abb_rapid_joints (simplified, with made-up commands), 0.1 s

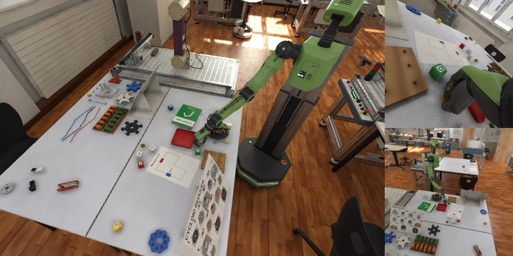R joints 25 16 55 -46 24, 605 -343 735, 0 0 -100, 90 -44 0, 23, tips 15 26 124, 24 64 125, 6 65 126, -10 40 65. Torso joints 746. Base. Camera 1274 119 1789, -52 -42 -74, -66 75 3
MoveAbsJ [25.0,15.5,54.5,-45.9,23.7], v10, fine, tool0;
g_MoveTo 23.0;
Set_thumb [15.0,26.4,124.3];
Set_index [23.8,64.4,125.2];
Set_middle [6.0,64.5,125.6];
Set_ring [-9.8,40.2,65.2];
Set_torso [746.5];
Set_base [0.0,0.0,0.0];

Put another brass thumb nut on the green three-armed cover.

MoveAbsJ [24.4,15.7,56.4,-47.2,23.9], v80, fine, tool0;
g_MoveTo 8.0;
Set_thumb [16.0,35.4,122.3];
Set_index [23.7,61.9,124.6];
Set_middle [5.6,59.0,123.9];
Set_ring [-9.8,40.2,62.6];
